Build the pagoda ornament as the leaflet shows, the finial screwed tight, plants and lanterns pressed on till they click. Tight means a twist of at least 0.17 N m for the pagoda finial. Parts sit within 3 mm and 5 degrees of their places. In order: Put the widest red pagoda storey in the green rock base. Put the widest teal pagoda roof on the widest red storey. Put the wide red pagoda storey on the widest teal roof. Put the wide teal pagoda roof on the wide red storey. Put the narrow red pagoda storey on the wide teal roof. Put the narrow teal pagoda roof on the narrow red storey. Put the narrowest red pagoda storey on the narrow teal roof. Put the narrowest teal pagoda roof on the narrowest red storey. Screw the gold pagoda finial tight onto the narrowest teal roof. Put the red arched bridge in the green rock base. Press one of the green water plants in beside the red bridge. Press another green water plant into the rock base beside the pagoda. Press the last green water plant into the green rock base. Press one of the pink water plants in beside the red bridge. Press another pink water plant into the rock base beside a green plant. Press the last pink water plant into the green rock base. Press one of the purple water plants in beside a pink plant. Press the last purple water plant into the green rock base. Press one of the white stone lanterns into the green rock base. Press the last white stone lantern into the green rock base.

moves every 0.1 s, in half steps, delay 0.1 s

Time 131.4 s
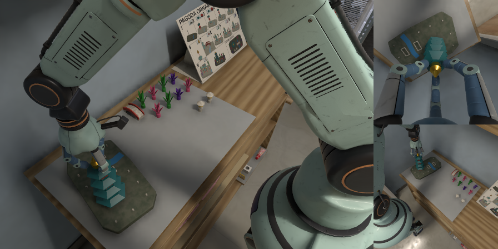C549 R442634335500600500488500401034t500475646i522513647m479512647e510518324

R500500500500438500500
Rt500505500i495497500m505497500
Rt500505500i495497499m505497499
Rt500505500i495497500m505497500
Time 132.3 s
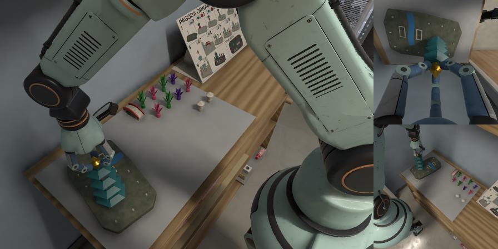C549 R442634335500600500535500406019t500482646i515509646m485508647e510518324

hold
R500498500500526500500t500518491i478487486m523487485
R502498500500554502500t500520489i476486483m526485482
R502498500500566502500i475487483
R500498500500566500500
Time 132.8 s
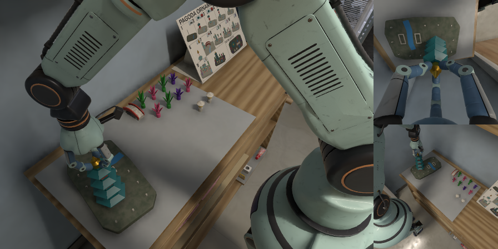C549 R442635335500600500509500400017t500483646i515507646m486509646e510518324

R500498500500564500500m525483482
R500498500498566500500
R500498500498566500500t500514493i480492489m518487488
R500498500500566500500t500513494i481493490
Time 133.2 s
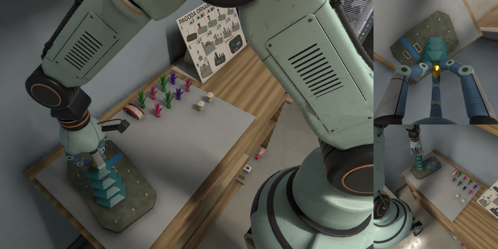C549 R442635335500600500460500408017t500483646i515507646m486509646e510518324

R500498500500566500500
R500498500500564500500m517487488
R500498500500564500500
R500498500498564500500
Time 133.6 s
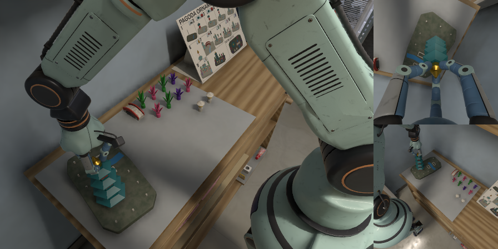C549 R442635335500600500422500438018t500483646i515507646m486509646e510518324

R500498502498566500500
R500498502500566500500i480494489m517486488
R500498500500566500500t500515493i479493489m518485488
R500498500500566500500t500517491i476492486m520484485
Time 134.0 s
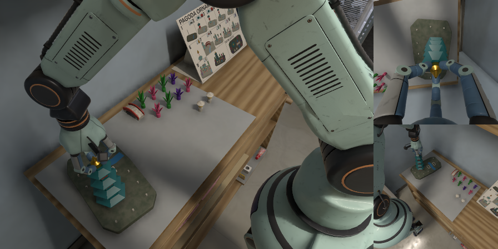C549 R442635335500600500401500484018t500483646i515507646m486509646e510518324

R502498502500566500500t500515492i478493488m519485487
R502498502500566500500i477493487
R500496502500564500500t500517491i475492485m521483485
R500496502500564500500t500519490i472490483m524482482
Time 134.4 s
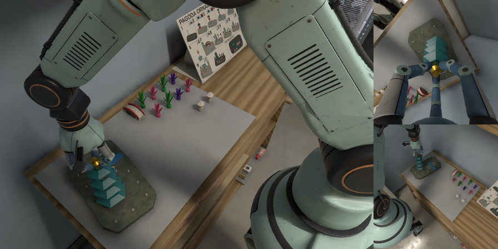C549 R442635335500600500406500533018t500483646i515507646m486509646e510518324

R502498502500566502500
R502498502500566502500
R502496502500566500500i472491482m523481482
R502496502500564500500
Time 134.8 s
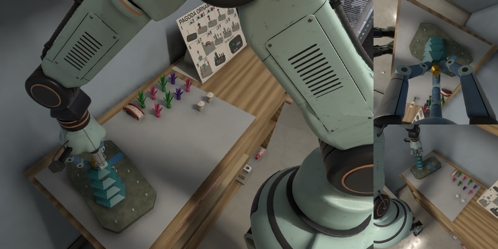C549 R442635335500600500433500574017t500483646i515507646m487509646e510518324

R502496500500566500500i471493482
R502496500498568500500
R502496502498566500500
R502496502500566500500
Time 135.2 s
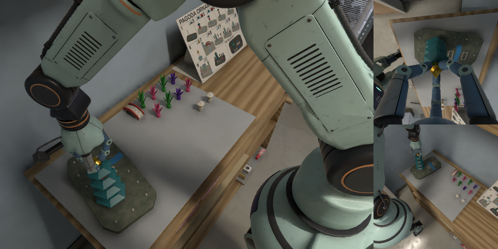C549 R442635335500600499477500597017t500483646i515506646m487509646e510518324

R502496500500564500500t500519489i471494482m521480482
R502496500500564500500
R502496500500548500500
R502496500500530500500i470495483m521479483
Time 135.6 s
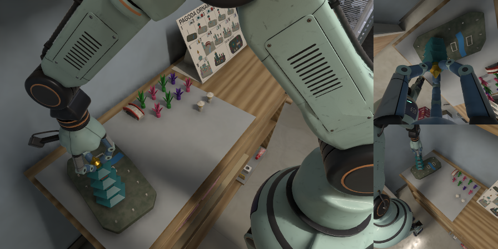C549 R442635335500600500523500597017t500483646i516506646m487510646e510518324

R502496500500524500500
R502496500500524500500i469496482m520478482
R502496500500524500500
R502496500500522500500
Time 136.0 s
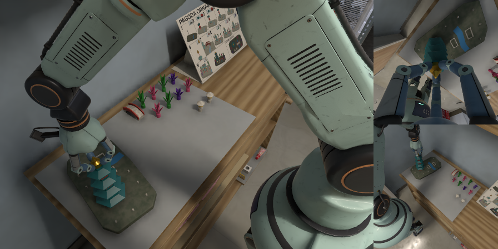C549 R442635335500600500541500591017t500483646i515506646m487510646e510518324

R502496500500522500500
R502496500500522500500i469497482m520477482
R502496500500522500500
R502496500500524500500
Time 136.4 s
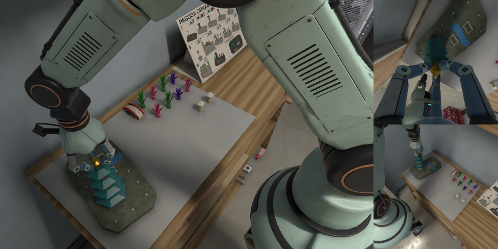C549 R442635335500600500555500584017t500483646i515506646m487510646e510518324

R502496500498524500500i469498482m520476482
R502496500498524500500
R502496500500524500500
R502496500500524500500t501519490i469499483
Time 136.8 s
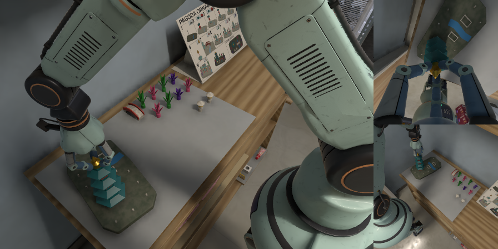C549 R442635335500600500570500572017t500483646i515506646m486510646e510518324

R502496500500522500500
R502500500500500500500
Rt501519490i468500483m519475482
hold
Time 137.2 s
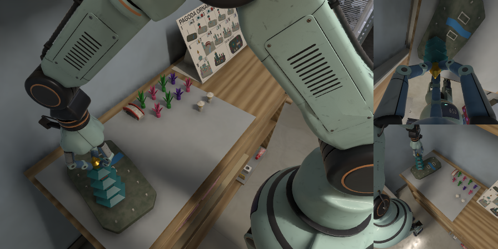C549 R442635335500600500572500570017t500483646i515507646m486509646e510518324

hold
Rt501520489i473495484
Rt501521489i497487496
R498498502500516500500t501522488i500483496m522485484
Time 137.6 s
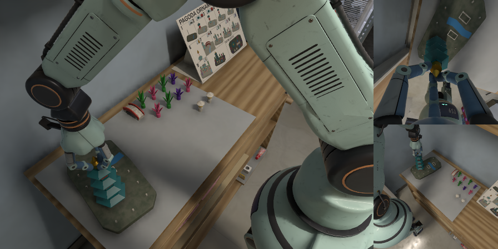C549 R442635334500600500572500569014t500486645i488511634m489490639e510518324

R499496506500542500500t500518490m521504491
R499496506500558500500
R499496506500560500500
R497498508500562500500
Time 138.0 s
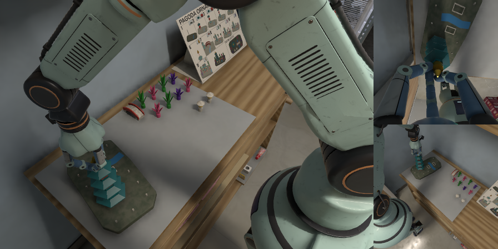C549 R442635334500600500593500538012t500486646i491511636m492490639e510518324

R497498510500562500500
R499498510500546500500t500520490i499485496m520501491
hold
hold
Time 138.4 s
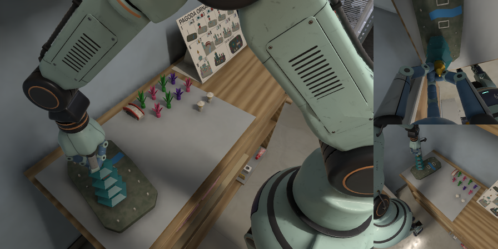C549 R442635333500600500600500507007t500489646i491509636m493493641e510518324

R497498512500502500500t500518489i498484495m520499489
R500500504500500500500t500520488i497483494m522498488
hold
Ri497484494
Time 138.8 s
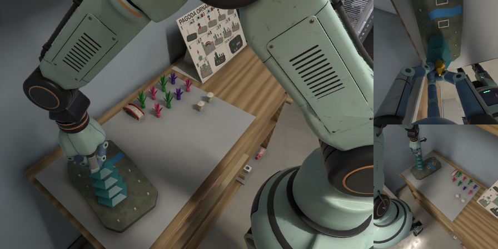C549 R442634333500600499600500507007t500488646i490508637m493493641e510518324

hold
Ri497484493
R500500502
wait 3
R500500500
hold
R500500502
hold
Ri495487493m521496487
Rt500513492i502490498m514500493
Rt500498497i516499505m499509501
Rt500488500i528506509m487516505
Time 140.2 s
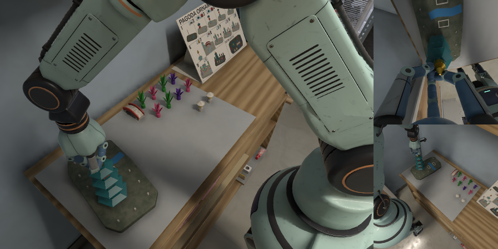C549 R443634333500600500600500507007t500488646i491508637m492493641e510518323

Rt500488501i529507510m485517506
Ri530506509m488513504
Ri532505510m495507502
Ri535505509
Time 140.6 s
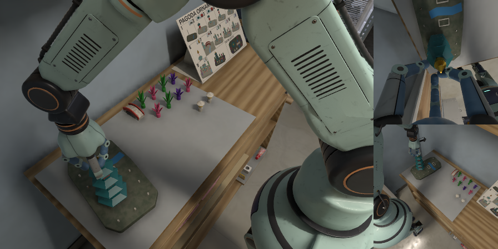C549 R443634332501600499600499507025t500476647i501513639m479511646e510518323

Ri539505510m500502500
Ri542505510
R497506512500492500500i541503509
R495508511500452500500i520497503
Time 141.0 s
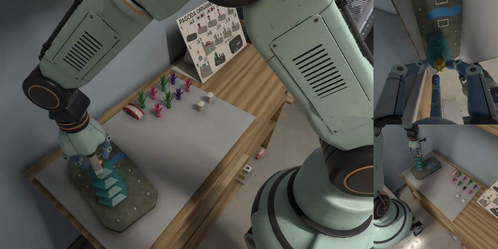C549 R443634333501600499600499509045t500475647i538518649m479512647e510518323

R495500511502410502500i489495499
R499498508502390502500i480495498
R500498502500386500500i482497497
R500500500500384500500i490498498
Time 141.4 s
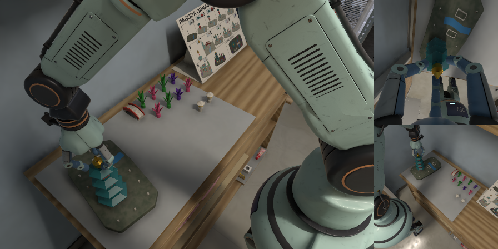C549 R442634335500600500565500576036t500475647i526513648m479513646e510518324

R500502500500386500500
R500500500500384500500
R500500500500386500500
R500500500500388500500
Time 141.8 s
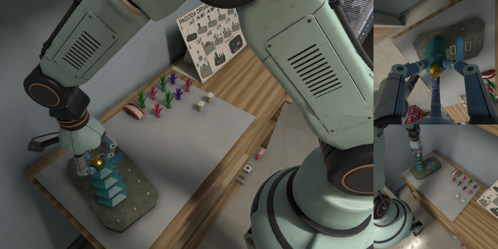C549 R442634335500600500483500599034t500475647i522512647m478513647e510518324

R500500500500386500500
R500500500502384500500
R500500500502388500500
R500500500500388500500
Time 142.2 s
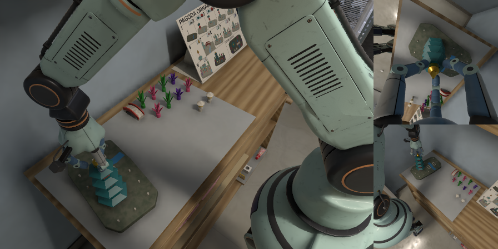C549 R442634335500600500414500551034t500475647i522512647m478513647e510518324

R500500500500386500500
R500500500500386500500
R500500500500394500500t500506500i496498500m504497500
R500500500500436500500
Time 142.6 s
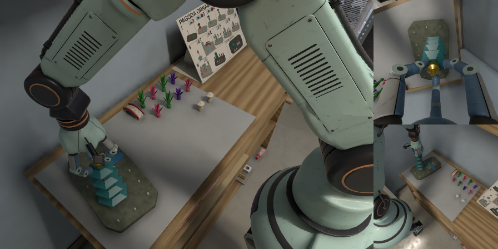C549 R442634335500600500402500478034t500475647i522512647m479513647e510518324

R500500500500476500500t500500499i495498500m504497500
Rt500499499i495497500m504498500
Ri496497500m504498500
R498500500i495497500m504498500
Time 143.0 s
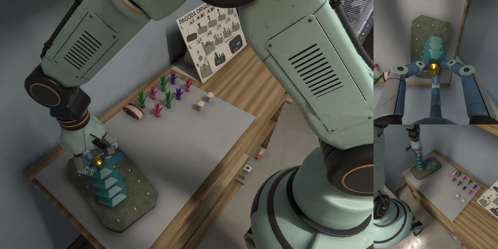C549 R442634335500600500409500459025t500476647i516509647m484509647e510518324

Ri495497500m505497500
Ri499500500
Rt500502499i497499498m502499499
Rt500510496i488493493m511494493
Rt500517493i480488487m518490488
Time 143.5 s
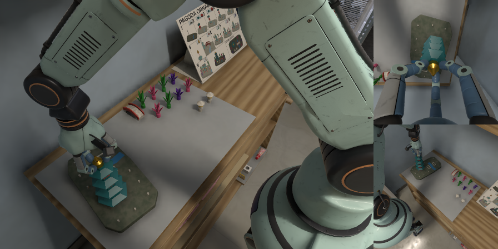C549 R442634335500600500409500460022t500475647i514508647m487508647e510518324

Ri480488487m518489488
Rt500517493i479488487
R500498500500506500500t500520491i476486484m520486486
R502498500500528500500t500521489i474484481m522485483
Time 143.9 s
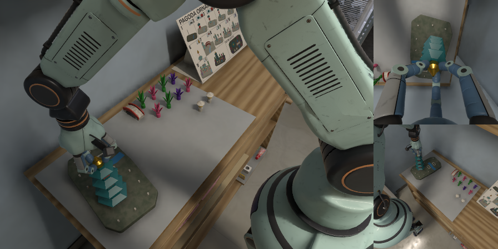C549 R442635335500600500408500460018t500477646i512508646m489508646e510519324

R502498500500552500500
R502498500500562500500m520483483
R502496500500564500500t500521490i477483482m519481484
R504496500500566500500
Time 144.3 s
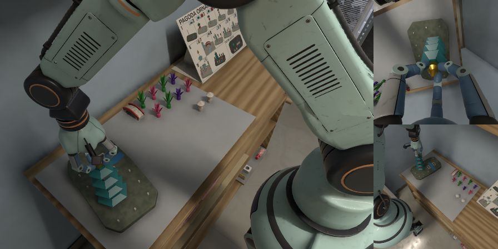C549 R442635335500600500400500497015t500478646i511506646m493510645e510519324

R504496500500568500500i476487483m515478485
R504496500500566500500
R502496498500566500500i473491482m511474486
R504496502500566500500t500520490i478494485m508475487
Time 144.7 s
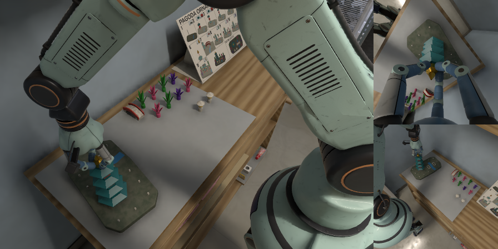C549 R442635334500600500414500551001t500484644i504497641m501504640e510518324

R503496506500566500500t500515493i483495489m511489491
R503498508500566500500t500513493i483498489m512491491
R503500508500566500500t500514493i482498489
R503500506500566500500t500494503i501509506m491501507
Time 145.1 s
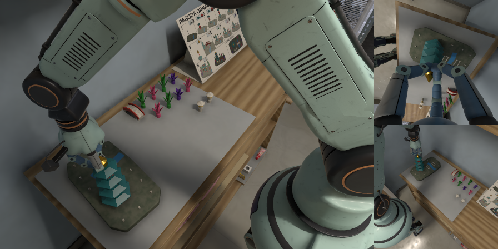C549 R442634334500600500444500583001t500485644i504494640m502503639e510518324

R503498506500566500500t500494503m492500507
R504500504500564500500i499508505
R504504502500564500500i497506502m495496504
R504504500500566500500t500505499i493503498m496495501
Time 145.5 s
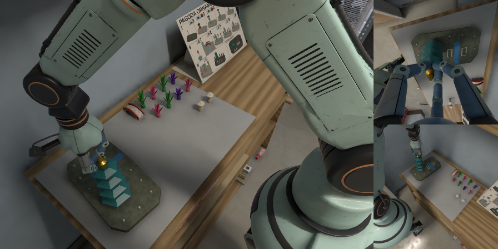C549 R442634335500600500497500600008t500480647i508497647m501507643e510518324

R500500500500484500500t500514494i482497490m506489494
R500500498t500521490i473492481m514484486
Rt500519490i473492480m518483483
Rt500517491
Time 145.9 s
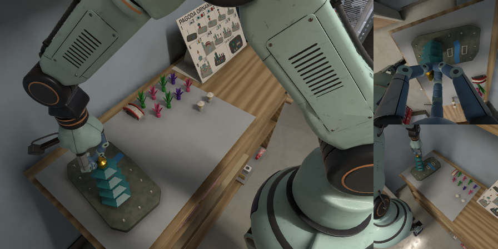C549 R442634335500600500490500599001t500487645i505496645m502505643e510518324

Ri473492480
R500498500t500516491i474492481m517486484
R496492500t500512495i482497489m510490492
R494484499t500505500i496505498m497498500
R494476499500500498500t500501501i504509501m490502503
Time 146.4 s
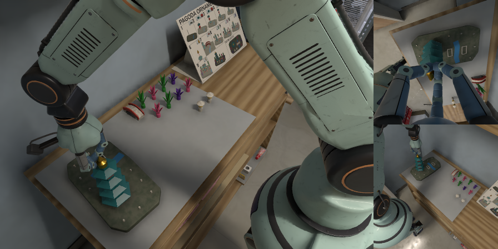C549 R441632335500600500490500599001t500487645i506496645m501506644e510518324

R496470500500488498500t500493501i512511501m484505503
R504472500500458500500t500486501i516513501m482507502
R512474501500428500500m485505501
R518480500500406500500t500493500
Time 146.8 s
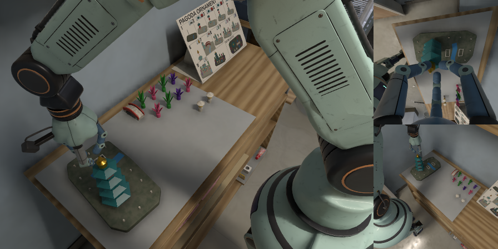C549 R441626335500600500468500595025t500478647i518509646m484512647e512516323

R522490500500394500500
R518500500500390500500i501501500
R512510499500390498500
R506522501500392498500
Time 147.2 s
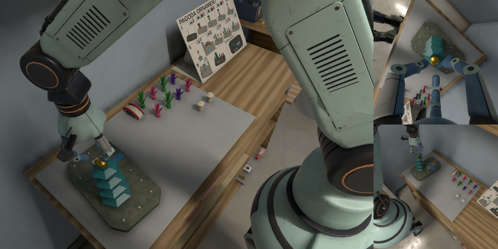C549 R445625335500600500410500543036t500474647i523513647m478513647e516513323

R502530500500396500500
R500534500500414500500
R498530500500438500500
R500524500500462500500
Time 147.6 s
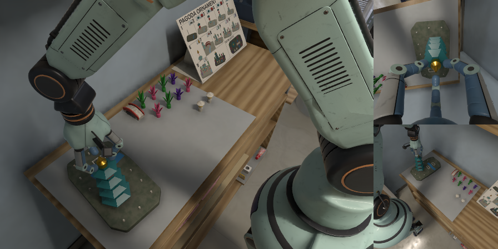C549 R446632335501600500405500470036t500474647i523513647m478513647e513516324

R500516500500484500500
R500508500500496502500
R500504500
hold
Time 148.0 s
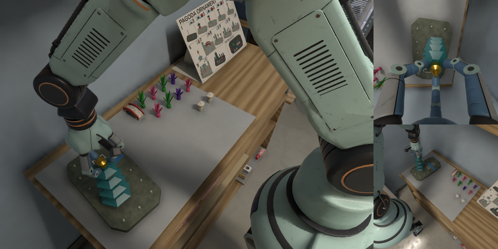C549 R446634335500600499407500462036t500474647i523513647m478513647e512516324

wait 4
R500502500
hold
hold
R502500498502500498500
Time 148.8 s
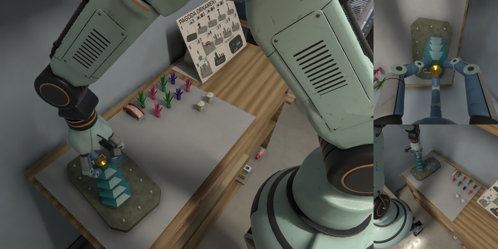C549 R446635335500600499407500463036t500474647i523513647m478513647e512517324

Rt500505500i496498500m505497500
hold
Rt500505500i496498500m505497500
Rt500505500i496498500m505497500
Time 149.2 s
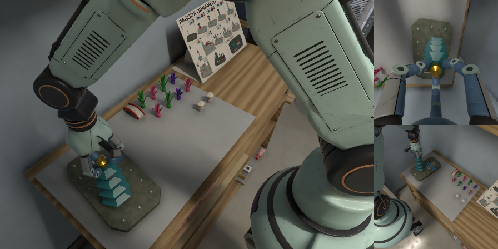C549 R446635335501600500407501463029t500478647i520512647m481511647e512517324

Rt500505500i496498500m505497499
Rt500505500i496498500m501499499
R502500498500504500500t500500499i496497500
R502500498500522500500t500502499i499499500m502498499
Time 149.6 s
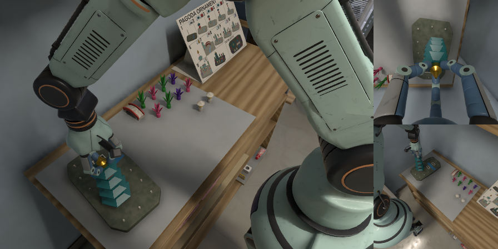C549 R446635335501600500407501463021t500482647i516509647m483510647e512517324

R500500500500544500500t500509496i490494495m513492494
R500500500500554500500t500517492i481489488m523486487
R500500500500554500500t500521489i474486482m528482481
R500498500500554500500t500518490i476490484m523483484
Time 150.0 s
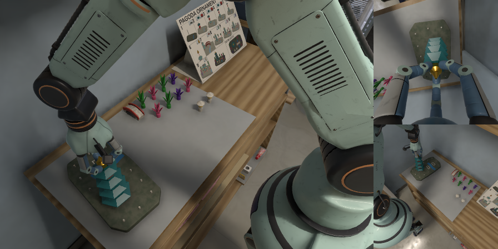C549 R446635335501600500400501495017t500485646i516505646m486512647e512517324

R500498500500552500500t500515493i478495488m517483488
R500498498500532500500t500517491i474496486m518479486
Rt500519490i471496484m518476484
Rt500520489i470497483m519474483
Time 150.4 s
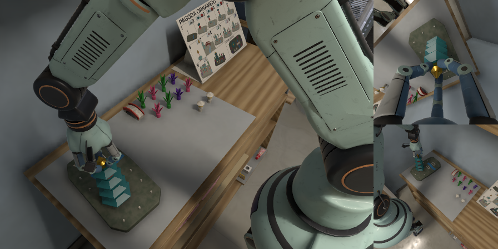C549 R446635335501600500403501523018t500485646i517502646m489515646e512517324

R500498500500502500500i469497483m519473483
Ri469498483m518472482
hold
Rt501520489i468500483m517471482
hold
Rt501520488i468501482m517469481
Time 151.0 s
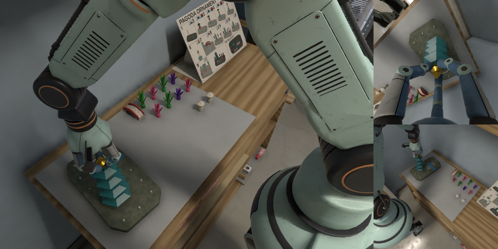C549 R446635335501600501403501523017t500485646i516502646m489514646e512517324

R500496500t501520489i467502483
Rt501520489m517468481
Rt501520488
Rt501520489i470499483m521472480
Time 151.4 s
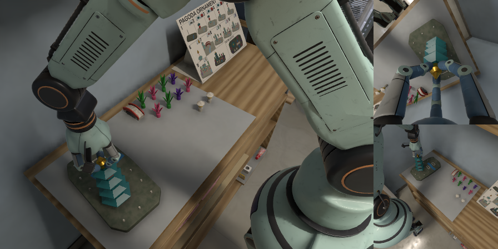C549 R446635334501600501403501523017t500485646i513506646m484510647e512517324

Rt501520489
R502496502500508500500t501520489m523474480
R502496502500518500500t501520489
R502496502500526500500t501520489i472498484
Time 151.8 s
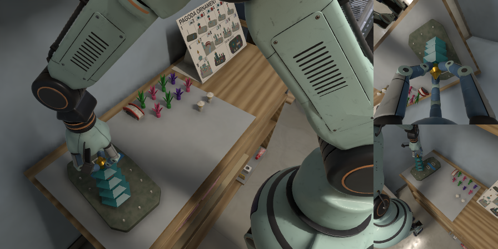C549 R446635334501600501404501527017t500485646i513507646m483510647e512517323

R502496504500530500500t501520489
R502496504498524500500t501520489
Rt501520488
R502496502500506500500t501520488i470501483m522472479
